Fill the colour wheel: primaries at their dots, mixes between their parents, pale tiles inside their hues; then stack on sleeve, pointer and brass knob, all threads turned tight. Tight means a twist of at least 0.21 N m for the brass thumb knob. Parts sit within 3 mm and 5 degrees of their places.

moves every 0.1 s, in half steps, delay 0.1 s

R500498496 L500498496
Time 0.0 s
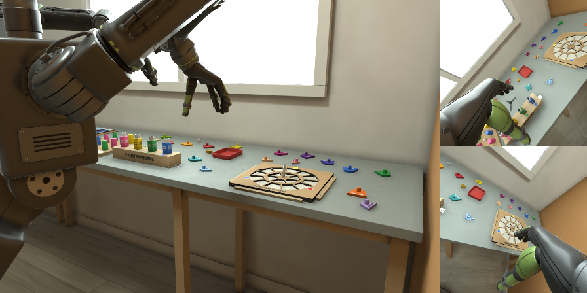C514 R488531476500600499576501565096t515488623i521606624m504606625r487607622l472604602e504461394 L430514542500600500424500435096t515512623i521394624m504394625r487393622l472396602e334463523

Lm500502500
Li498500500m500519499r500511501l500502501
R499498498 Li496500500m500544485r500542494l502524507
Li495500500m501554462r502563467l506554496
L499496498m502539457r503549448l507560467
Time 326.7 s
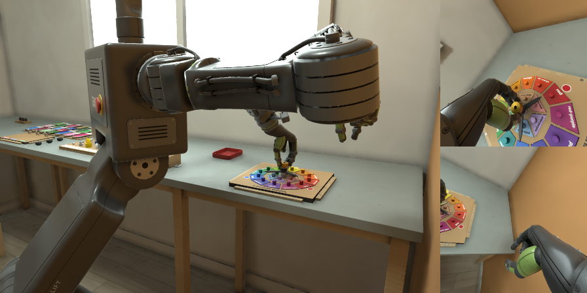C514 R573540434500600500587500550013t515527624i515567625m507544574r490540566l478539560e533505349 L553578512500600500410500456019t515472624i525437626m505438625r490459557l478459551e481511557

L496504500499588498500
L496504500500580500500
L496504500498572501500
L498504501498564501500
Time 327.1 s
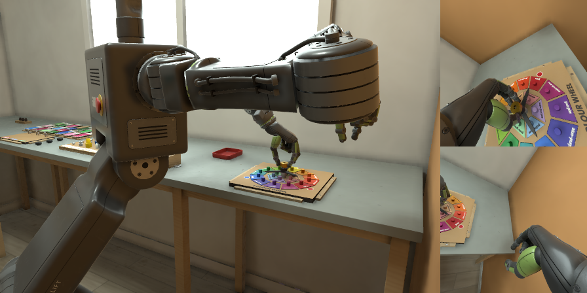C514 R573541434500600500587500550013t515527624i515567625m507544574r490540566l478539560e533505349 L553578512500600500402500520019t514471624i525437626m505437625r490457556l478458551e473508564

L498502501499560498500t504479493m501511496
L498502501499562498500
L499502498497566499500e505572492
L497500499498570501500e512588481
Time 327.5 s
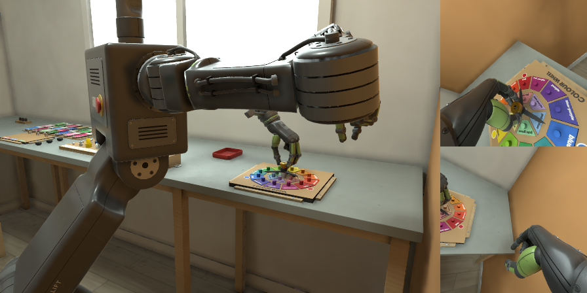C514 R573540434500600500587500550013t515527624i515567625m507544574r490540566l478539560e533505349 L553578512501600501422500562019t515471624i525437626m506437625r490457556l478458551e472510565

L497500499500580500500
L497502499500590500500
L496500498500598500500t502479494i497513496m499508497
L495500499500600500500t502477492i497514495m499509496
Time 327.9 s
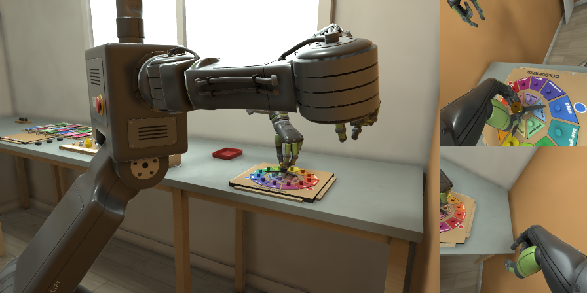C514 R573540434500600500587500550013t515527624i515567625m507544574r490540566l478539560e533505349 L553579512501600501469500595019t515472624i525438626m507438625r490457556l478458551e478523558

L496498498498582501500
L496498498498554501500t502478493i497513496
L496498498500530500500t501489497i498506498m500504498
Lt499500500i500499500m500499500
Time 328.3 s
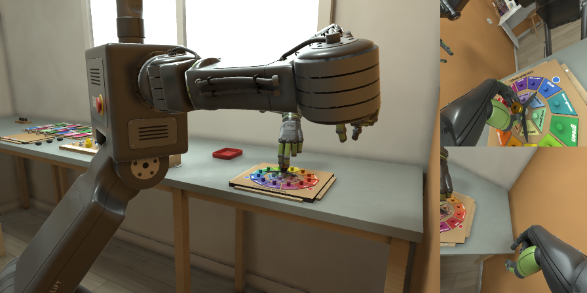C514 R573541434500600500587500550013t515527624i515567625m507544574r490540566l478539560e533505349 L553579511501600499527500596019t515472624i525438626m506438625r490457556l478458551e490524544

Lt500502500i500498500m500497500
Lt500503500i500496500m500495500
Lt500508500i500489500m500490501r500502502l500501502
Lt500508500i500491500r500501504l501503503
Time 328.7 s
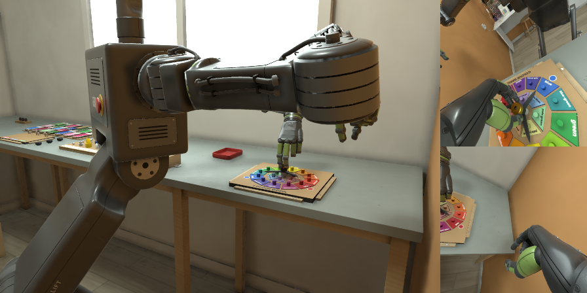C514 R573540434500600500587500550013t515527624i515567625m507544574r490540566l478539560e533505349 L553579511501600500532500595026t515476624i525435626m506435625r490457556l478458551e491523542

L497496502t500503500i499495500m500495500r500503504l501502505
Lt500499500r500501505l500501503
Lr500500504l500500502
Lr500500504l500500502
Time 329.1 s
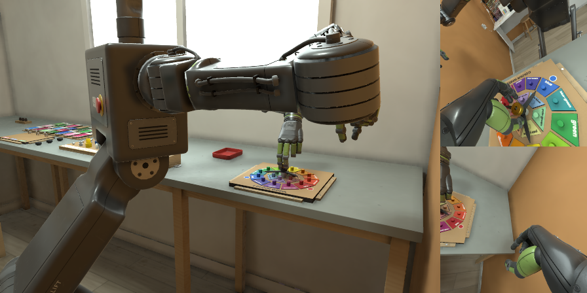C514 R573540434500600500587500550013t515527624i515567625m507544574r490540566l478539560e533505349 L553578511500600500532500595039t515481624i524427626m506427625r490460561l478461556e491523542

L498498501500482500500r500500502e493494516
L498500501500454500500r500500502l501500502
L495500503500428500500
L495500503498412501500l500500502
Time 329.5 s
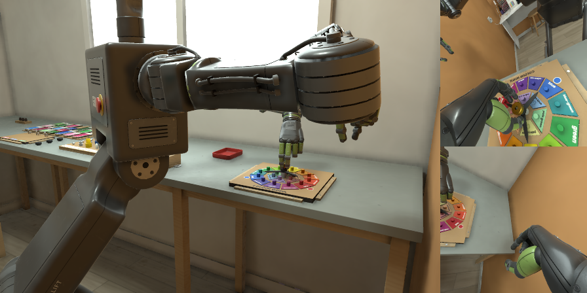C514 R573540434500600500587500550013t515527624i515567625m507544574r490540566l478539560e533505349 L554578511500600500516500599038t515480624i524427626m506427625r490459565l478461558e488523547

L498498504498406501500l500500501e439494566
L498498501500408500500
L497498499500414500500
L497498499497424499500
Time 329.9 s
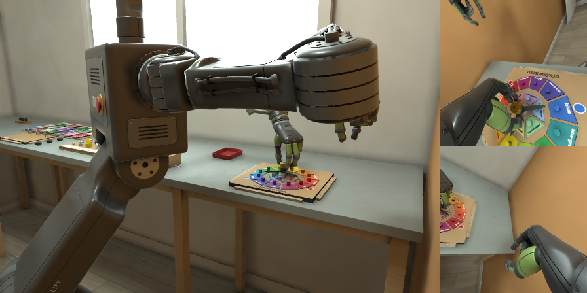C514 R573540434500600500587500550013t515527624i515567625m507544574r490540566l478539560e533505349 L553579512500600501452499588038t515480624i524427626m506427625r490459566l479461559e475522561

L498498501497428499500
L497498502498430501500
L496498500500430500500e498488504
L497498502500430500500
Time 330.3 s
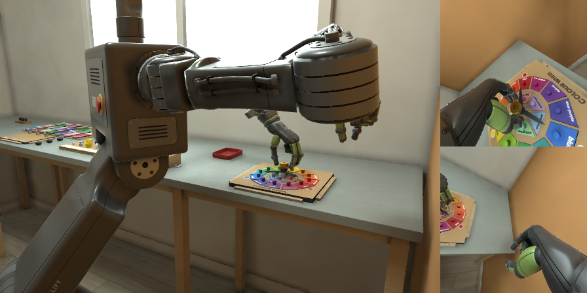C514 R573541434500600500587500550013t515527624i515567625m507544574r490540566l478539560e533505349 L553579512500600500413500550038t515480624i524427626m506427625r490459566l479461559e471516566

L499498503500426500500
L501496502500414500500
L500498500500406500500
L498498501500402500500
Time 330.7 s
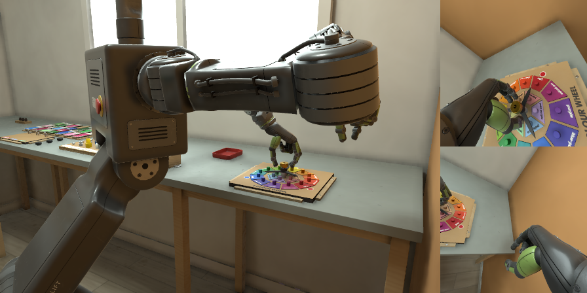C514 R573540434500600500587500550013t515527624i515567625m507544574r490540566l478539560e533506349 L553579512500600500400500496038t515480624i524427626m506427625r490459566l479461559e473518564

L498498501500400500500e555514444
L498496501501398502500
L497498499501400502500
L495500499499400503500e553520422
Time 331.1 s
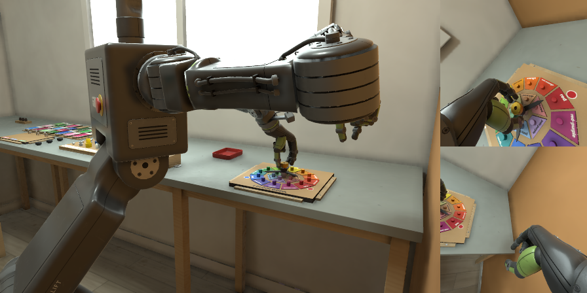C514 R573540434500600500587500550013t515527624i515567625m507544574r490540566l478539560e533505349 L553578512501600500429500430038t515480624i524427626m506427625r490459566l479461559e484522552

L495498499499400503500t500495500i500507500m501505500e552492423
L495496499499402503500e552466423
L497494499501414502500t500495500i500507499m500505500
L497494499501440502500t499496500i500507499m500505500
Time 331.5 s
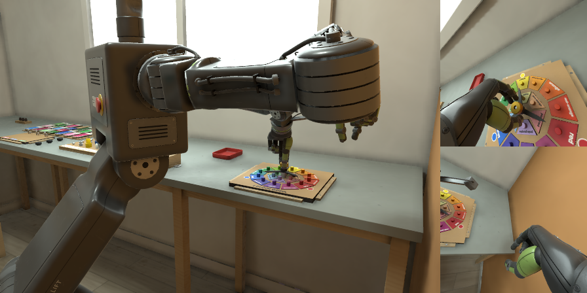C514 R573540434500600500587500550013t515527624i515567625m507544574r490540566l478539560e533505349 L553578512500600499495499400030t516477624i524432626m507431625r490459566l479461559e494521537

L496498500500466500500t499496500i500506500m500505500
Lt500496500i499500500m500505500
L496498500500498500500t501500500i499499500m500505500
L497500499500500500500t501495499i499505499m500502499
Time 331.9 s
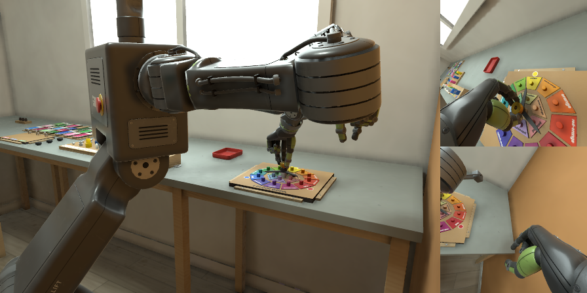C514 R573541434500600500587500550013t515527624i515567625m507544574r490540566l478539560e533505349 L553578512500600500525500403023t515474625i524436626m507436625r490459566l479461559e497522531

L497500499t501486496i499511497m499504497r500500498l500500498
Lt501482495i499512497m499506497r500500497l501500497
Lt501481494i498512496m500507497r500500497
L498498501500514500500i498512496m500507497r500500497l501499497
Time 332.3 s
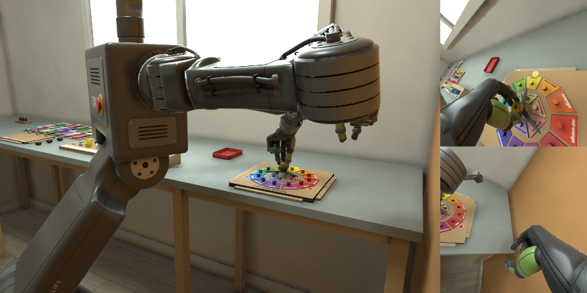C514 R573540434500600500587500550013t515527624i515567625m507544574r490540566l478539560e533505349 L553578512500600500525500403021t515472624i524436626m506437625r490459564l479461558e497522530

L498500501500540500500r500500497e492476526
L498500504499566498500r500500497l500500498e485458546
L498502504499586498500t501484496i498511497m500506498r500500497l500500498
L498502504500596500500t501484496i498510497l500499498
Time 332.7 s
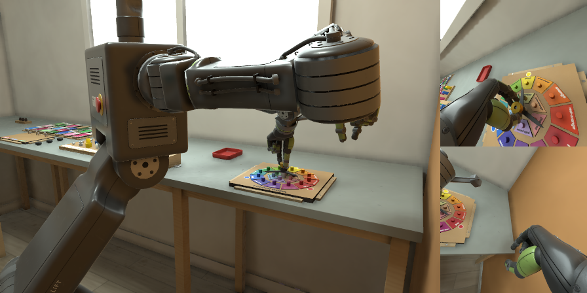C514 R573540434500600500587500550013t515527624i515567625m507544574r490540566l478539560e533505349 L553578512500600500498500400020t515472624i524437626m506437624r490459560l479460554e495517536

L499502503500598500500t501482495i498511497m500506498r500499497l500499498
L498504501500598500500t502479493i498512496m500507497
L498504501499600498500t502477493i498513496m500508497l500499499e448484566
L497504502499600498500r499499499l500499499
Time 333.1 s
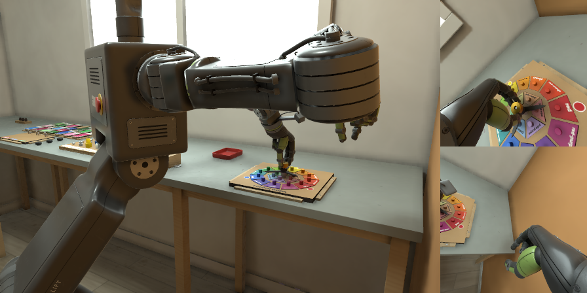C514 R573540434500600500587500550013t515527624i515567625m507544574r490540566l478539560e533505349 L553578512500600500432500427020t514472624i524437626m506438624r490459557l479459552e487513551

L497504502500600500500
L498504501500594500500r500498499e457486542
L497504499498586501500
L496504500498578501500
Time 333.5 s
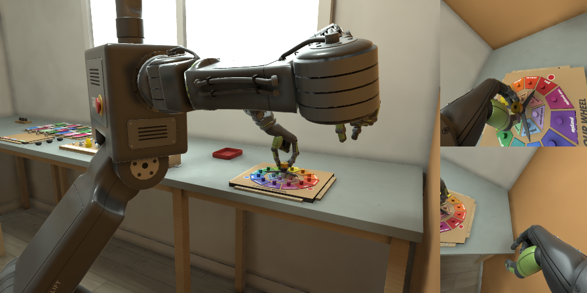C514 R573540434500600500587500550013t515527624i515567625m507544574r490540566l478539560e533506349 L553578512500600501400500491020t514471624i524437626m506437625r490458556l478458551e476509562

L496504500497570499500
L497504499497564499500
L497504499500562500500
L497502499500562500500e501548497
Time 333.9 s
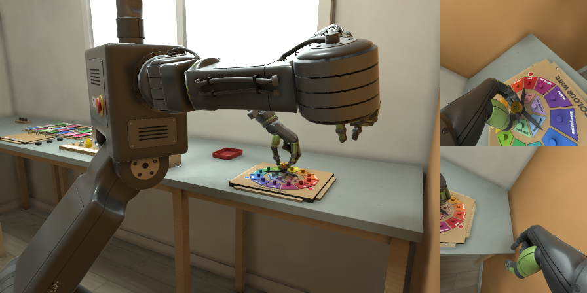C514 R573541434500600500587500550013t515527624i515567625m507544574r490540566l478539560e533506349 L553578512500600500410500544020t514471624i524437626m506437625r490457556l478458551e472507565

Re502496499 L499502498500566500500e505578492
L497502499498570501500e514582480
L496502500498580501500t503480494i498512496m499507497
L497502499500592500500t503478493i498513496m499509497
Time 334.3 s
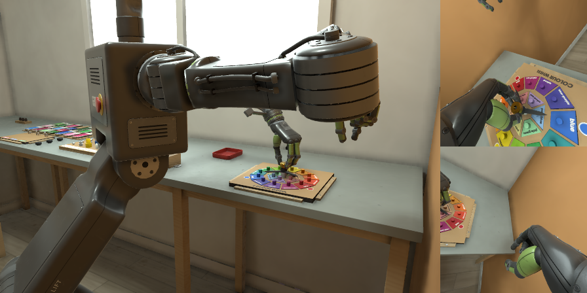C514 R573541434500600500587500550013t515527624i515567625m507544574r490540566l478539560e533505348 L553579512501600500441500581020t514472624i524437626m506437625r490457556l478458551e473520563

L496500498500598500500i497514495
L496500498498598501500
L496500498498580501500
L496498498500552500500t502480493i498512496m500507497
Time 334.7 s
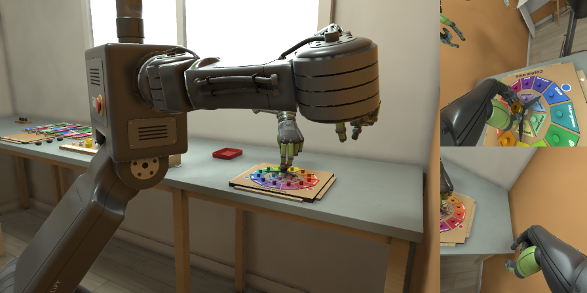C514 R573540434500600500587500550013t515527624i515567625m507544574r490540566l478539560e533505349 L553579512501600500507500600019t515472624i524437626m506438625r490457556l478458551e486524549

L495498499501528502500t501490498i499505499m500503499
Lt499500500i500499500m500499500
Lt500502500i500497500m500497500
L497498499t500503500i500495500m500495500
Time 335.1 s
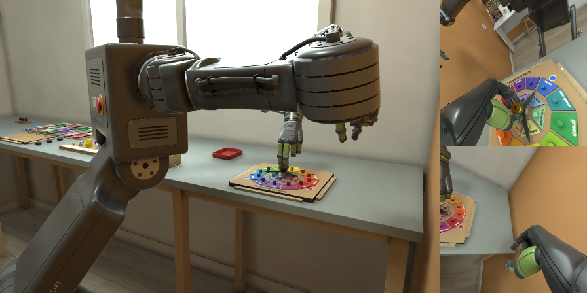C514 R573541434500600500587500550013t515527624i515567625m507544574r490540566l478539560e533505349 L553579511500600500532500595022t515474625i524436626m506438625r490457556l478458551e491523542

Lt500508499i500490499m500489500r500501502l500501501
Li500492499m500492500r500502506l501502505
Lt500503500i500496500r500501504l500501504
Lt500499500m501499500r500503504l500501503
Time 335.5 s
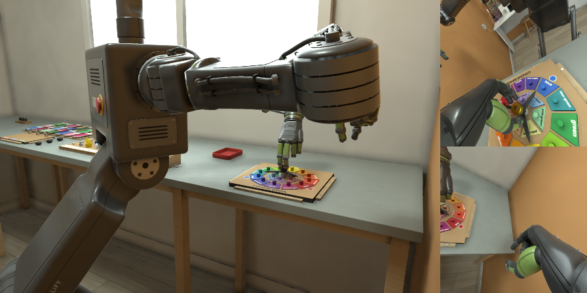C514 R573540434500600500587500550013t515527624i515567625m507544574r490540566l478539560e533505349 L553579511500600500532500595038t515481624i524427625m506428625r490458558l478460553e492523541

L497498502499480498500r500502504l500500502e485496525
L497498502500450500500
L496498505500424500500l500500502
L497500502500410500500r500500502
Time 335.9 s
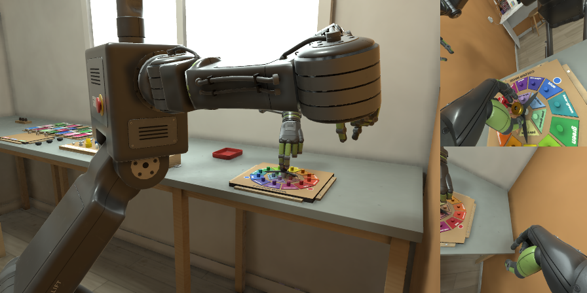C514 R573540434500600500587500550013t515527624i515567625m507544574r490540566l478539560e533505349 L553579511500600500515500599038t515480624i524427625m507427625r490460564l478460556e488523547

L497498502500408500500l500500502e439490566
L497498502498410501500r500499502l501501502
L498498501497416499500
L497498499499424498500
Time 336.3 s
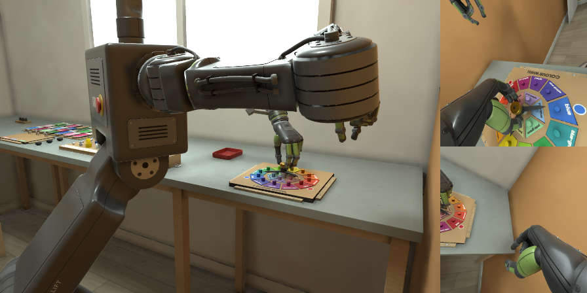C514 R573541434500600500587500550013t515527624i515567625m507544574r490540566l478539560e533505349 L553579512500600501451499587038t515480624i524427625m507427625r490460566l478461559e475522561

L498498501500430500500
L498498501498432501500
L497498502498432501500e500494500
L497498502500430500500
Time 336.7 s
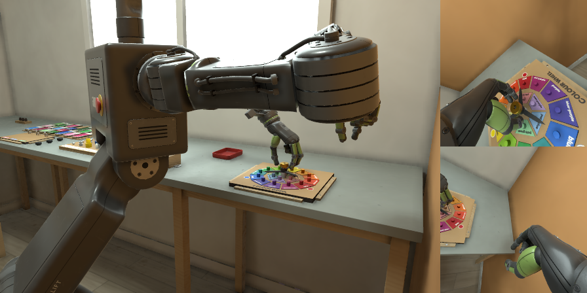C514 R573540434500600500587500550013t515527624i515567625m507544574r490540566l478539560e533505348 L553579512500600500413500550038t515480624i524427625m507427625r490460567l479461560e471515566

L499498503500424500500
L498500501500414500500
L500496500500406500500e539514467
L498496501500402500500
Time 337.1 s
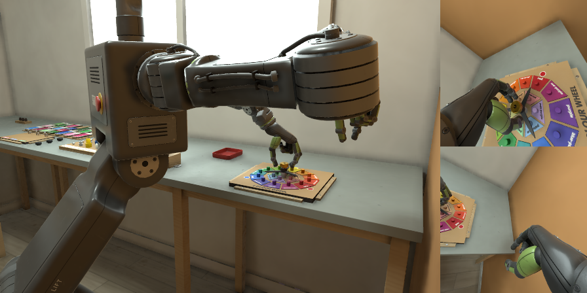C514 R573541434500600500587500550013t515527624i515567625m507544574r490540566l478539560e533504348 L553579512500600500400500496038t515480624i524427625m507427625r490460567l479461560e473518564

L498496501500400500500
L498496501501400502500e561516431
L498498501501400502500
L497496499501398502500e553518422
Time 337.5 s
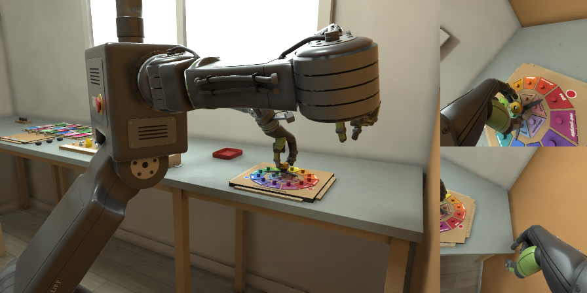C514 R573541434500600500587500550013t515527624i515567625m507544574r490540566l478539560e533505349 L553579512501600499429500430038t515480624i524427625m507427625r490460567l479461560e484522553

L495498499499400503500t500496500i500505500m500504500e552494423
L495498499499402503500e550468424
L496496500501414502500t500496501i500506500m500504501
L497496499501440502500t500497501i500506500m500504501e522498452
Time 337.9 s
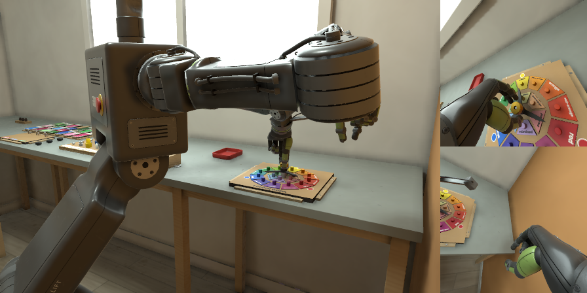C514 R573540434500600500587500550013t515527624i515567625m507544574r490540566l478539560e533505349 L553579512500600499495499400032t515477624i524431626m507430625r490460567l479461560e494521537

L496498500501466502500t500496500i500506500m500505500
L497496502500486500500t500494500i500501500m500506500
Lt500499500m500506500
Lt500498499i500503499m500501499
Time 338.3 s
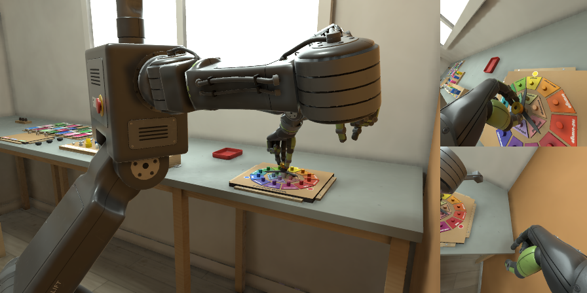C514 R573541434500600500587500550013t515527624i515567625m507544574r490540566l478539560e533505349 L553578512500600500525500403023t515474625i524435626m507436626r490460567l479461560e497521530

L497498499t501490497i499507498m500504497r500500499l500499499
Lt502482495i499510497m499506496r500500497l500500497
Lt502482495m499507497l501500497
L497498499500510500500t502479494i498512497m499509497r500500497l501500497
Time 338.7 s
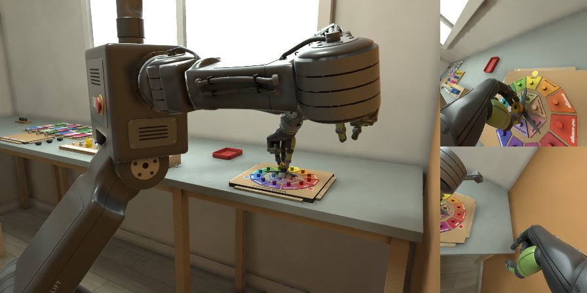C514 R573540434500600500587500550013t515527624i515567625m507544574r490540566l478539560e533505349 L553578512500600500525500403021t515472624i524436625m506437625r491460565l479461558e497521530

L497498502500530500500t502478492i497513496m500510496r499500497
L498500504499556498500t502477492i497514496m500511496l500500498e489466537
L498502504499584498500r500500497l500500498
L498502504499602498500t502475491i498514495l500499498
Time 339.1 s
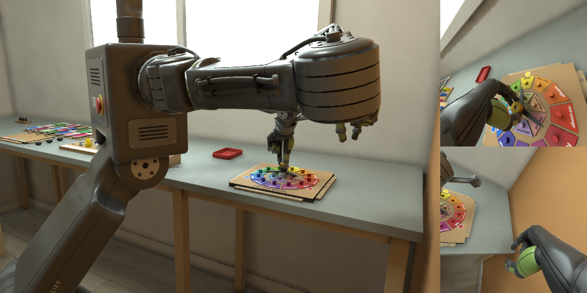C514 R573540434500600500587500550013t515527624i515567625m507544574r490540566l478539560e533505349 L553578512500600500495500400020t515472624i524437626m506438625r490460561l479461555e496518535

L499502503500608500500t503471489i498515495m500512495r500499497l500499498
L499504503500610500500t503469488i497516494m499513494r500499497l500499498
L498504501499610498500e440480575
L498504501499610498500r500499498l500499499
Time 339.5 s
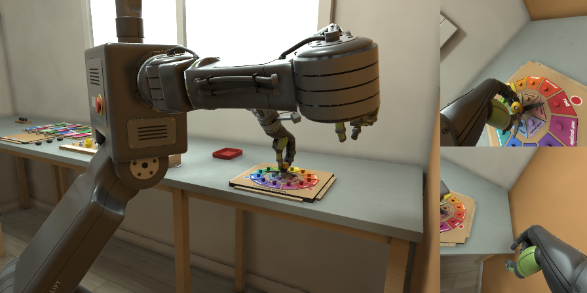C514 R573540434500600500587500550013t515527624i515567625m507544574r490540566l478539560e533505349 L553579512500600500424500435019t515472624i524437625m506438624r490459558l479460552e487512551

L498504501500610500500
L497504502500602500500e454486544
L496504500497584499500t502470488i498517494m501512495r499499499
L497504499497570499500
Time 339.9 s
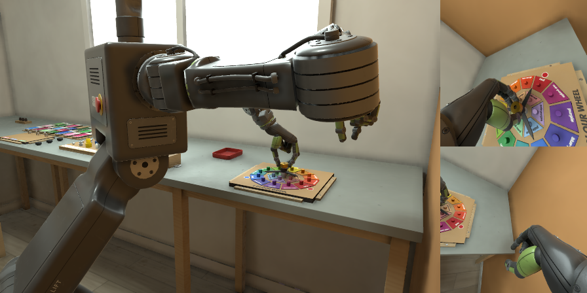C514 R573540434500600500587500550013t515527624i515567625m507544574r490540566l478539560e533505349 L553579512500600500400500506019t516471624i523436626m505438625r490458556l478459551e475508563

L497504499500564500500
L497504499500562500500
L497504499498558501500
L497502499498558501500e502552499
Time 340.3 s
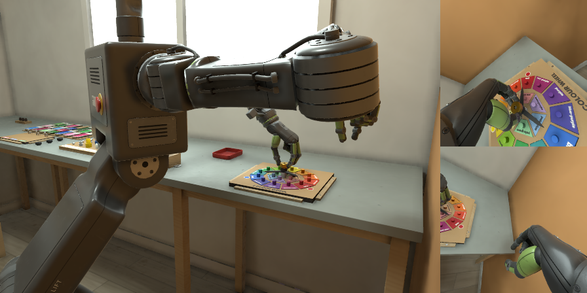C514 R573541434500600500587500550013t515527624i515567625m507544574r490540566l478539560e533505348 L553579512500600501414500551019t515471624i524436625m506437625r490458556l478459551e473506564

Re503506501 L497502499500562500500e505576492
L497500499499574498500e513592478
L497500499497584499500e532574460
L496500498498594501500
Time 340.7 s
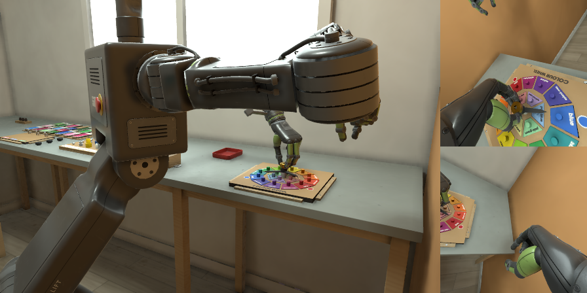C514 R573540434500600500587500550013t515527624i515567625m507544574r490540566l478539560e533505349 L553579512501600500450500586019t515471624i524436625m506437625r490458556l478459551e474520563

L498500497500602500500
L496500498500594500500
L495498496498578501500
L495498496499550503500
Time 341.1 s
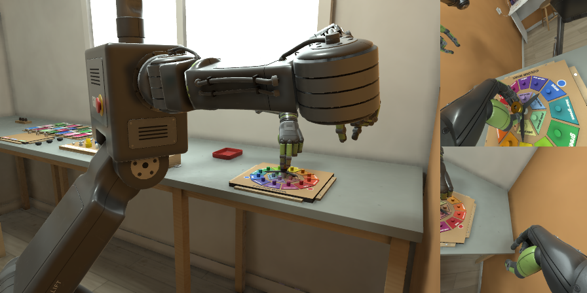C514 R573541434500600500587500550013t515527624i515567625m507544574r490540566l478539560e533506349 L553579512501600500516500599019t515471624i524436625m506437625r490458556l478459551e486525549

L496498498501522502500
hold
hold
hold
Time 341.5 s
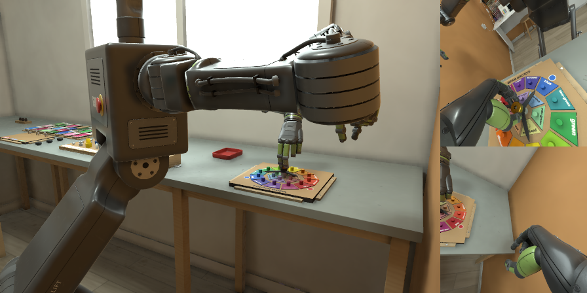C514 R573540434500600500587500550013t515527624i515567625m507544574r490540566l478539560e533506349 L553579512500600500532500595019t515471624i524437625m506438625r490458556l478459551e491524542

Lt502473490i498515495m499512495r500499500
Lt500487497i499507498m500505498
Lt500501500i500499500m500499500r500501500
Lt500502500i500497500m500497500r500501500
Lt500503500i500495500m500495500
Lt500507500i499491500m500490500r500501502l500501502
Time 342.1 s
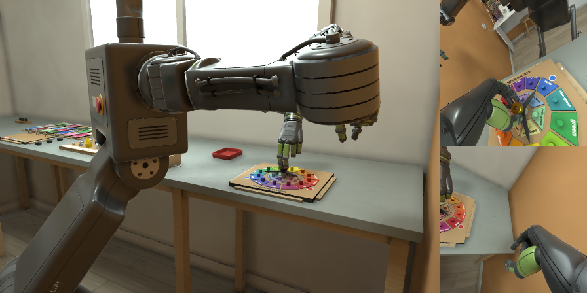C514 R573540434500600500587500550013t515527624i515567625m507544574r490540566l478539560e533506349 L553579511500600500532500595025t515475624i524434625m506436625r490458556l478459551e491524541

Lt500507500i500493500m500492500r500501504l500501503
Lt500504500i500496500
Lr500501506l501501505
Lt501499500
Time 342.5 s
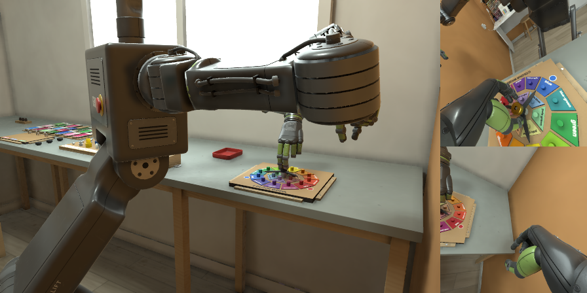C514 R573541434500600500587500550013t515527624i515567625m507544574r490540566l478539560e533506349 L553579511500600500532500595039t514481624i524427626m506427625r490459560l478460554e491524541

Lr500500504l501501504
L497498502499480498500r500500502
L497498502500452500500e465504551
L497500502500426500500r500500501
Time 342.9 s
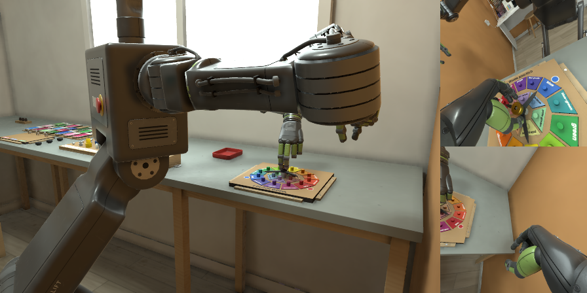C514 R573541434500600500587500550013t515527624i515567625m507544574r490540566l478539560e533506349 L553579511500600500521500598038t515480624i524427626m506427625r490460565l479461559e490524543

L497500502500408500500
L497500502498404501500e436496568
L498498501497406499500
L498498501499414498500
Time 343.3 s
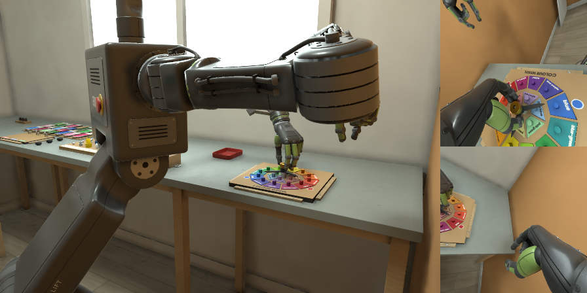C514 R573540435500600500586500550013t515527624i515567625m507544574r490540566l478539560e533505349 L553579512500600501457499590038t515480624i524427626m506427625r490460566l479461559e477525559

L497498499497422499500
L497496499498426501500
L498498501498428501500e491490508
L498498501500428500500
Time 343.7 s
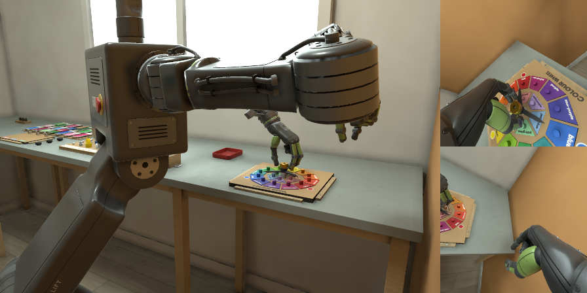C514 R573540434500600500587500550013t515527624i515567625m507544574r490540566l478539560e533506349 L553579512500600500415500552038t515480624i524427626m506427625r490460566l479461559e470519565

L497500502500426500500
L498498501500416500500
L499498503500406500500
L501496502500400500500e547518458
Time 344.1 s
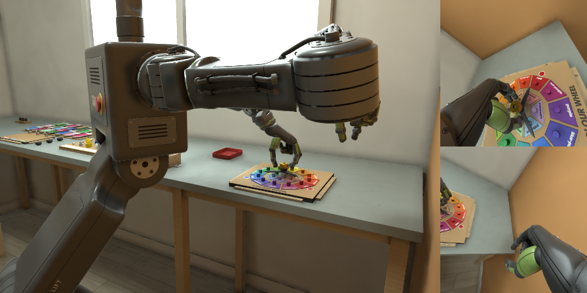C514 R573541434500600500587500550013t515527624i515567625m507544574r490540566l478539560e533505349 L553579512500600500400500496038t515480624i524427626m506427625r490460566l479461559e471521564

L498496501500400500500
L498496501501400502500
L498496501501400502500e559516427
L497498499501398502500
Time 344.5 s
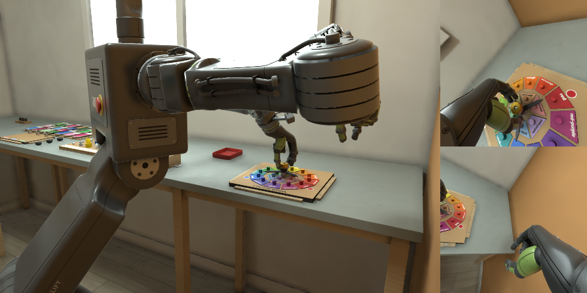C514 R573540434500600500587500550013t515527624i515567625m507544574r490540566l478539560e533506349 L553579512500600499429500430038t515480624i524427626m506427625r490460566l479461559e481526554

L495498499501398502500t500495500i500505500m500504500e554494423
L493500497499400503500e554464426
L496494500499406503500t500495500i500506500m500504500e550452428
L497494499501426502500t500496500i500506500m500504500e532466444
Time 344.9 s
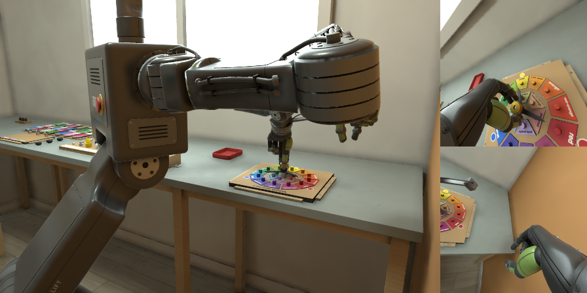C514 R573541434500600500587500550013t515527624i515567625m507544574r490540566l478539560e533505349 L553579512501600499494499400030t515476624i524431626m506430625r490460566l479461559e493524539

L497496499500452500500t500496500i500506500m500504500
L496498500500478500500t500495500i500506500m500504500
Lt499500500i500500499m500504501
Lm500504500
